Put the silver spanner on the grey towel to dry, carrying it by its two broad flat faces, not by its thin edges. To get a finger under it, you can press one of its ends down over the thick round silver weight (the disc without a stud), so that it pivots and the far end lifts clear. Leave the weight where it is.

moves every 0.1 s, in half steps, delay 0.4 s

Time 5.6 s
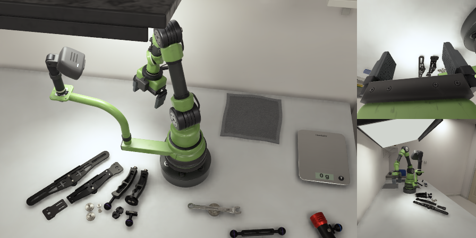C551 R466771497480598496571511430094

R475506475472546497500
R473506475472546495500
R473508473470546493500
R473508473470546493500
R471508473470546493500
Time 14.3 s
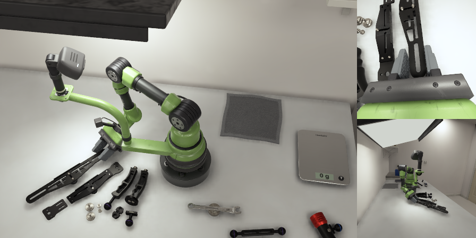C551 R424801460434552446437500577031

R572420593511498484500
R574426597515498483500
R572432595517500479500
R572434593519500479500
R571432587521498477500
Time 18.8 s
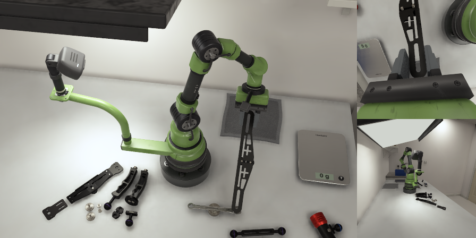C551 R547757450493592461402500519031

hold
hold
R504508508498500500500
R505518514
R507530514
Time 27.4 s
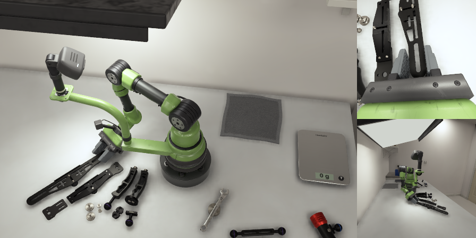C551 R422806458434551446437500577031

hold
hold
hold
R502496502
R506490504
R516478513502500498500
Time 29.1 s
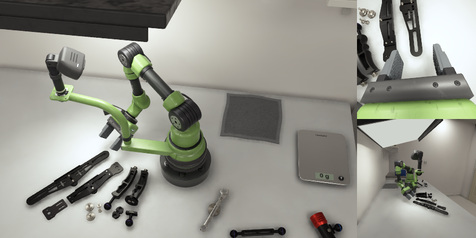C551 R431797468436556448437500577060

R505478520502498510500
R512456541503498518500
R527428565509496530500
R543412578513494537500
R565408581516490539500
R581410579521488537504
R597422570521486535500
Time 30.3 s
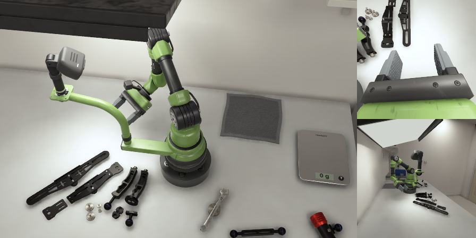C551 R445777486425542448435472571070

R638496504519470529500
R642502494519468529506
R643506486521466533500
R641508478521466533500
R639506472521466535500
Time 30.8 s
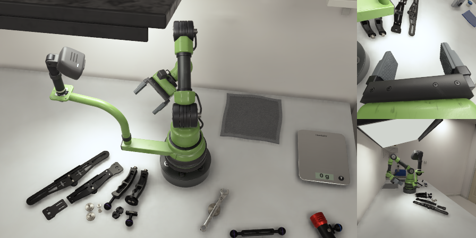C551 R469771491427536443433451555085

R636506465521466537500
R632504457520468539500
R630502449520468539500
R626500441520468539500
R623500431518468539500
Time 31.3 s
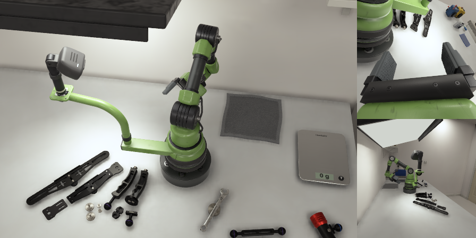C551 R496771488433530433436431533091

R615502419516466539500
R606504408512464539500
R594510400509460536500
R580518395505458534500
R562530392503456532500
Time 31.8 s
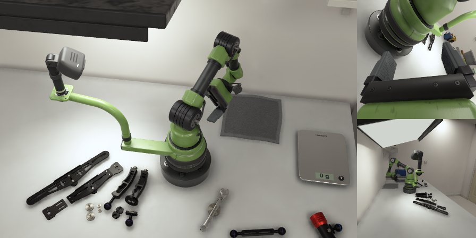C551 R522772477441523422453412510091

R546542394503456532500
R526554395503456530500
R508564400505456530500
R492568412509462528500
R479566425511470526500
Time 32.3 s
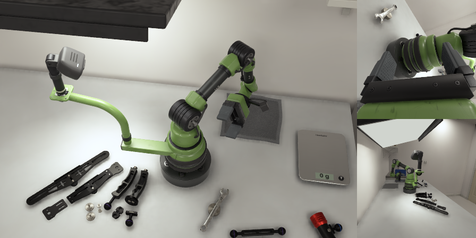C551 R537775457459515410472404497091

R472556441511478522500
R472544455509486516500
R479528471508492510500
R487514485506496506500
hold
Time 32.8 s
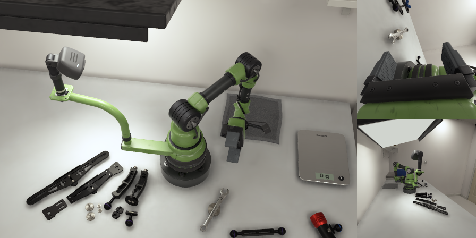C551 R537786442477513404490401489091

hold
R500500500
hold
R500502498
R500512492500496500500
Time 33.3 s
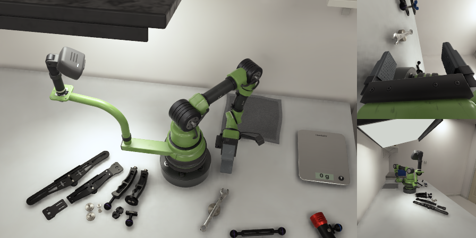C551 R533790437481516403497401484091

R501522482500492500500
R499530474500490500500
R497534466500490500500
R496530460500492500500
R494524454500494500500
R494514452
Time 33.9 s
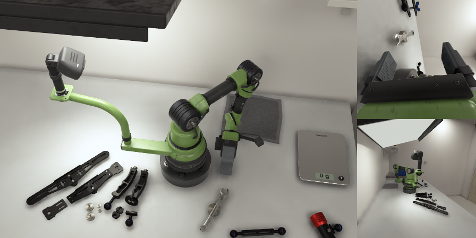C551 R533793435484516403498401484091

R494508452
R494502450
R492502446
R492500446
R492500452500500500500
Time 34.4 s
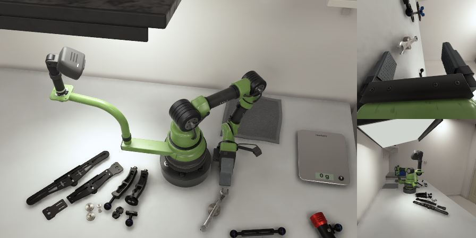C551 R532797427488516402498401484091

R493500466504500496500
R495500480508502492460
R496498492510502488460
R496496496513504486460
R496496500515504485460
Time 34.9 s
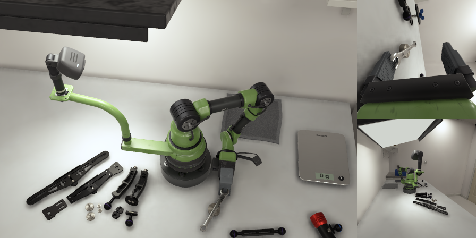C551 R531797417488517402497402483091

R494498500515504485460
R496498500515504485475
R496498500515504487500
R496500500510502490500
hold
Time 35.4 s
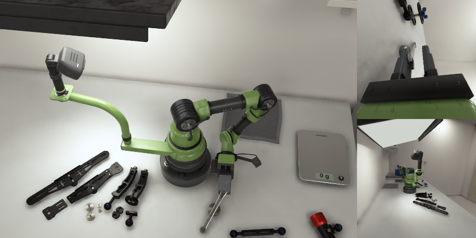C551 R530797417488526404489404475005

R498500500
hold
hold
R514476503500494500500
R532454507500486500500
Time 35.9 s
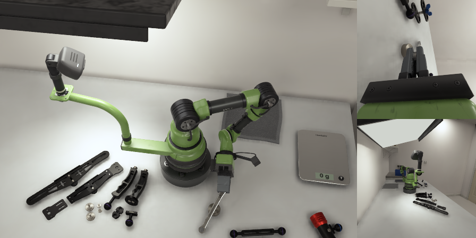C551 R530797416488533406482406469005

R563436519500472500500
R591434530500462500500
R610442544500452500500
R618452557500448500500
R617464569500446500500
R615470581500444500500
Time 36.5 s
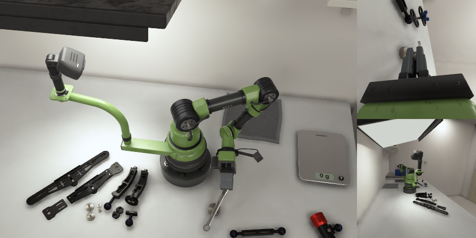C551 R535790418496534406485407467005

R608476592500444498500
R600482602500444498500
R590486612500444498500
R579490619500444500500
R567492627500444500500
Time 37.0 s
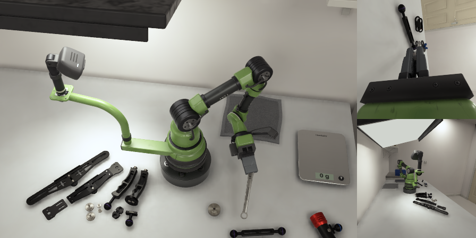C551 R558782431530534411498407464005

R555494630500444500500
R539498634500444500500
R527500635500446500500
R513502635500446500500
R501504632500446500500
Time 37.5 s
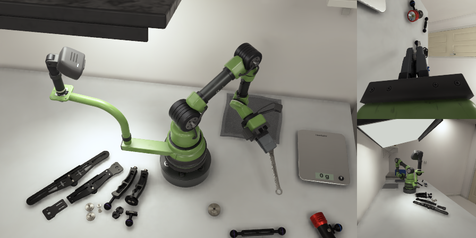C551 R572779451557534425509407465005

R487508630500444500500
R475510625500444500500
R465514619500444500500
R455518612500444500500
R448522604500444500500
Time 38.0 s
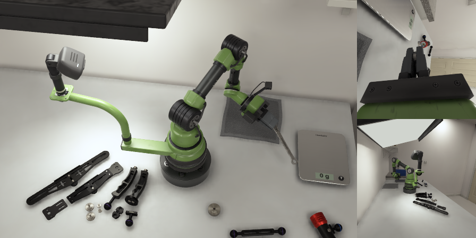C551 R576779475579534449521407470005

R442528598500446502500
R440534588500448502500
R439542576500450502500
R445548562502456500500
R452554548502464500500
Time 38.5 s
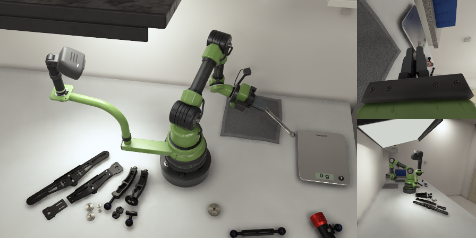C551 R568782499593534484530407480005

R467552533500474500500
R479546519
R490532510
R496518504500496502500
hold
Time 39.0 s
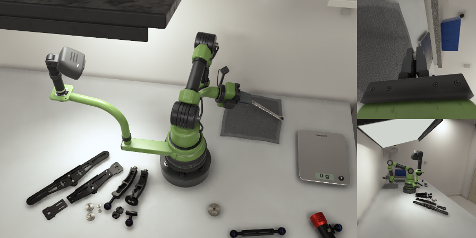C551 R558791511594534509535407489005

hold
hold
hold
R500500500500500498540
R500500500500500498540
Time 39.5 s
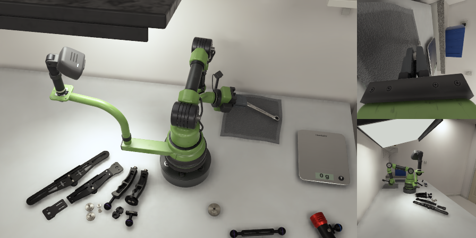C551 R557795512593535513536407490005

R500500500500500500540
R500500500500500500540
R500500500500500500540
R500500500500500500526
hold
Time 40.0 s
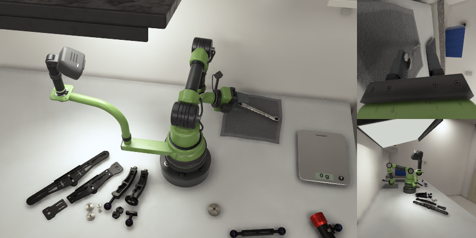C551 R557795512593534513535407491046

hold
R496500500
R488500504
R478500505
R468500509
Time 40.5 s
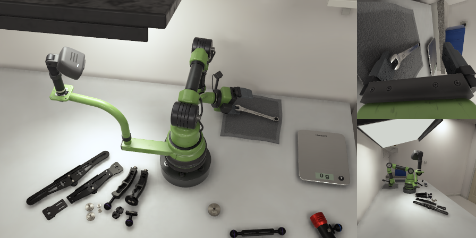C551 R557795512593534513536407491094

R462498510500500502500
R457496512500500506500
R457488514500500512500
R457474514497500518500
R463456515497500524500
R469436513495500528500
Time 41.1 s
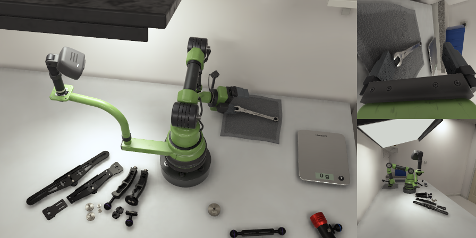C551 R552795513593535513536407491094

R480426511495500530500
R488422508495500528500
R494432506497500524500
R496448504499500518500
R498466502
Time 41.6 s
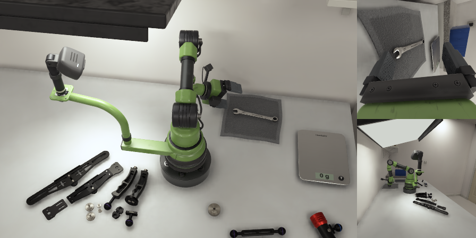C551 R545788516588547512548413492094

R500480502500500506500
hold
hold
hold
R500500500
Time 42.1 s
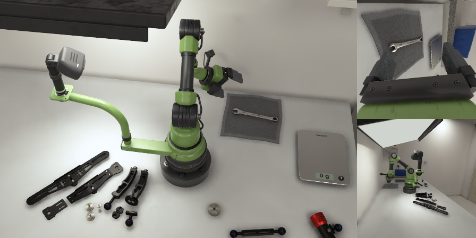C551 R544777517580558511559420494094

hold
hold
hold
hold
hold
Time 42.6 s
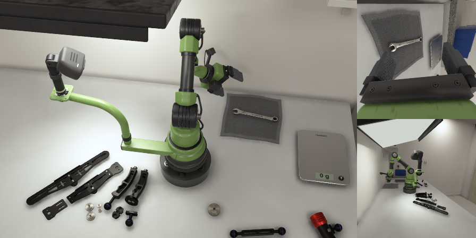C551 R544776517580559511560420494094

hold
hold
hold
hold
hold
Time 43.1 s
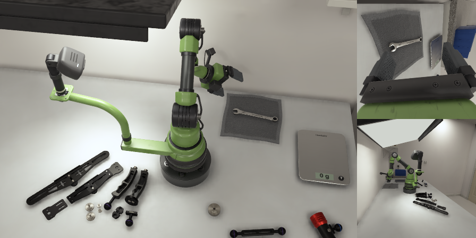C551 R544776517580559511560420494094

done
